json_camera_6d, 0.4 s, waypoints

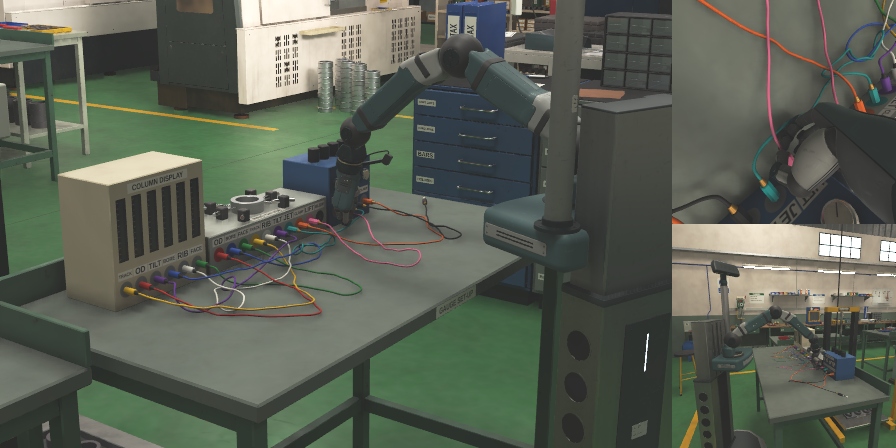R 35 -20 2666, 10 53 84, -41 79 -45, 0, tips 18 38 105, 21 53 107, 6 43 69. Base. Camera 767, 0 -96 -28
{"arm": {"position": [0.035, -0.020, 2.666], "rotation": [0.905, 0.302, -0.300, -0.414, 0.792, -0.450], "gripper": 0.000, "thumb": [0.018, 0.038, 0.105], "index": [0.021, 0.053, 0.107], "middle": [0.006, 0.043, 0.069]}, "base": [0.000, 0.000, 0.000]}

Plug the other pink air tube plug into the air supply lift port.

{"arm": {"position": [0.023, -0.022, 2.675], "rotation": [0.908, 0.295, -0.298, -0.407, 0.793, -0.453], "gripper": 0.000, "thumb": [0.018, 0.041, 0.104], "index": [0.019, 0.049, 0.105], "middle": [0.007, 0.043, 0.065]}, "base": [0.000, 0.000, 0.000]}
